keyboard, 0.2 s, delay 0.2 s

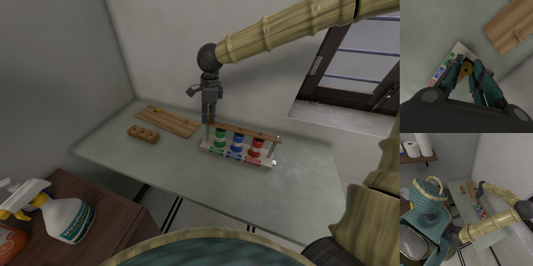R 34 401 520, 0 100 0, -1 0 100, 24. Base. Head -13 44. Camera 1463, 0 69 72, 100 0 0

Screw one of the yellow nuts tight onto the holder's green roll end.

> q15 z11
